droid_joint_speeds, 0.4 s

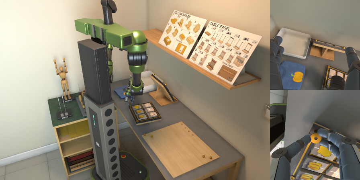R joints -54 20 62 30 -109 51, 301 175 78, 0 0 -100, 99 11 0, 14, tips 0 -16 145, 12 14 147, -12 15 146. L joints 44 8 140 86 -112 83, 474 324 516, 81 -18 -55, -14 -98 11, 126, tips 0 75 145, 12 -74 147, -12 -74 147. Torso joints 746. Base. Camera -790 -1274 1268, 54 67 -50, 77 -64 -3

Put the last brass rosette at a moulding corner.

[0.00, 0.05, -0.22, -0.03, 0.14, -0.09, 1.00, 0.000, 0.000, 0.000, 0.000, 0.000, 0.000, 0.000, 0.000, 0.000, 0.00, 0.00, 0.00, 0.00, 0.00, 0.00, 0.00, 0.000, 0.000, 0.000, 0.000, 0.000, 0.000, 0.000, 0.000, 0.000, 0.000, 0.000, 0.000, 0.000]
